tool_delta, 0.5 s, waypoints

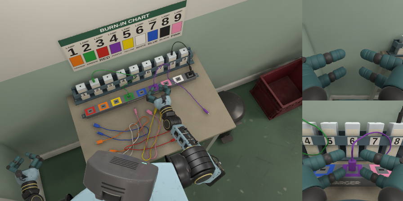R 5 1248 644, -37 3 93, 93 -2 37, 23, tips 19 -19 109, 19 19 109, -19 20 109, -19 -20 109. L -554 1149 273, -37 9 93, 93 0 37, 22, tips 19 19 109, 19 -19 109, -19 -19 109, -19 19 109. Base. Camera 2125, -1 91 41, 100 1 0

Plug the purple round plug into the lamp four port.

R594571357500495501501t500500500i500501500m500499500r500500500 L500500499500500500499i500500500m500500500r500500500 B500500500
